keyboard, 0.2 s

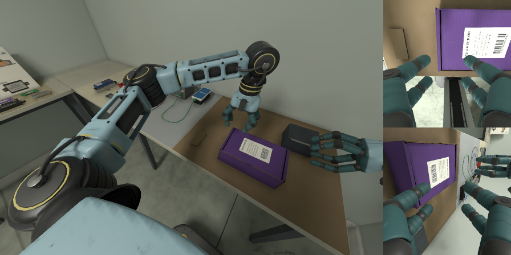R 378 329 220, -72 50 47, -42 -87 27, 45, tips 19 -31 131, 19 31 131, -19 30 131, -19 -30 131. L 170 328 340, 1 100 0, 84 -1 -55, 45, tips 18 31 131, 19 -31 131, -19 -31 131, -19 30 131. Base. Camera 510, 0 72 70, 100 0 0

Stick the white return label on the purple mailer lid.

R> r1 L> a10 r1 w4 x1
